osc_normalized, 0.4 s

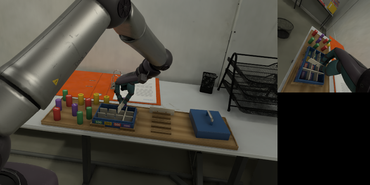R 591 -227 109, 12 5 -99, 37 93 9, 0, tips 15 39 124, 24 52 125, 6 53 125, -11 43 56, -22 42 51. Base. Camera -205 -222 538, 90 -7 -44, -4 -100 8

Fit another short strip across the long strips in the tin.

[0.004, 0.107, -0.080, -0.014, -0.014, 0.274, 1.00, 0.000, 0.000, 0.000, 0.000, 0.000, 0.000, 0.000, 0.000, 0.000, 0.000, 0.000, 0.000, 0.000, 0.000, 0.000, 0.000, 0.000, 0.000]
